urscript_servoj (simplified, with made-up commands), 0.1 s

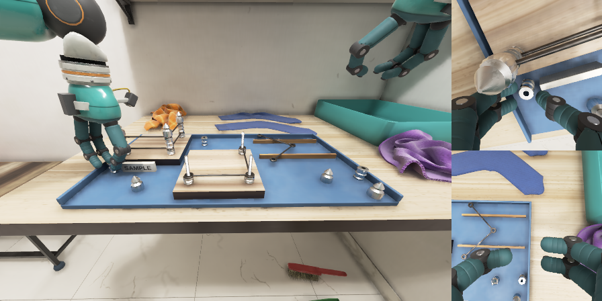R joints 84 89 -51 122 -102 76 -37, 521 -287 194, 46 3 -89, 8 -100 0, 29, tips 0 -24 129, 12 22 130, -12 22 130. L joints 78 64 -59 110 -102 96 -51, 460 235 40, -3 12 -99, -39 -91 -10, 21, tips 0 19 146, 12 -19 147, -12 -19 147. Torso joints 422. Base. Head -1 28. Camera 193 -1 202, 89 -1 -46, -1 -100 0
right: servoj([1.4695, 1.5559, -0.8924, 2.1277, -1.7717, 1.3212, -0.6482])
right: rq_move(197)
right: set_thumb([0.000, -0.024, 0.129])
right: set_index([0.012, 0.022, 0.130])
right: set_middle([-0.012, 0.022, 0.130])
left: servoj([1.3685, 1.1157, -1.0235, 1.9166, -1.7818, 1.6745, -0.8943])
left: rq_move(213)
left: set_thumb([0.000, 0.019, 0.146])
left: set_index([0.012, -0.019, 0.147])
left: set_middle([-0.012, -0.019, 0.147])
set_torso([0.422])
set_base([0.000, 0.000, 0.0000])
set_head([-0.0126, 0.4809])

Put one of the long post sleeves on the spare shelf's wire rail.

left: rq_move(232)
left: set_thumb([0.000, 0.014, 0.146])
left: set_index([0.012, -0.014, 0.147])
left: set_middle([-0.012, -0.013, 0.147])
set_head([-0.0124, 0.4788])
